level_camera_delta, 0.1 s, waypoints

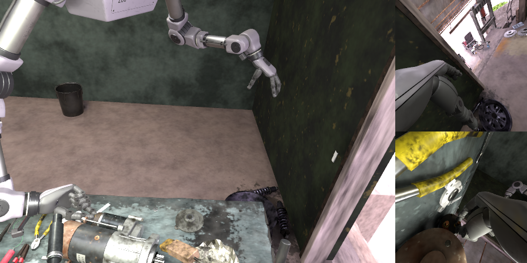R -251 658 535, 94 22 -26, 21 22 95, 0, tips 13 37 124, 21 57 126, 5 45 63, -12 43 55, -28 40 51. L 319 519 1135, 0 100 0, -89 0 46, 96, tips 15 12 123, 26 -105 124, 5 -106 125, -16 -106 122, -40 -102 103. Base. Camera 706, 4 55 83, 100 -7 0

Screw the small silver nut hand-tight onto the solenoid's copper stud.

R503500500500500500502t501498500i500502500m500500500r500499501l500499500 L501500500 B500500500
